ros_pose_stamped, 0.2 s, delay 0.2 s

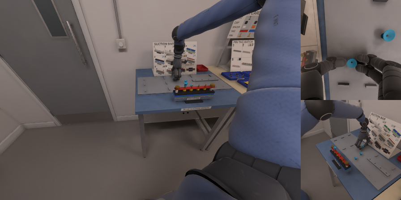R 764 -626 8, -1 0 -100, -93 38 0, 25, tips 0 -24 159, 15 24 160, -15 24 160. Base. Camera 131 -47 428, 69 -36 -63, -47 -88 0
pose: {position: {x: 0.7640, y: -0.6259, z: 0.0076}, orientation: {x: 0.557, y: -0.830, z: 0.000, w: 0.004}}
gripper: {position: 0.0247}
thumb: {thumb_x: 0.0000, thumb_y: -0.0236, thumb_z: 0.1588}
index: {index_x: 0.0152, index_y: 0.0236, index_z: 0.1600}
middle: {middle_x: -0.0152, middle_y: 0.0235, middle_z: 0.1600}
base: {forward: 0.0000, left: 0.0000, turn_left: 0.000}

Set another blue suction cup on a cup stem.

pose: {position: {x: 0.7641, y: -0.6264, z: 0.0036}, orientation: {x: 0.557, y: -0.831, z: 0.001, w: 0.003}}
gripper: {position: 0.0133}
thumb: {thumb_x: 0.0000, thumb_y: -0.0199, thumb_z: 0.1588}
index: {index_x: 0.0152, index_y: 0.0159, index_z: 0.1600}
middle: {middle_x: -0.0152, middle_y: 0.0158, middle_z: 0.1600}
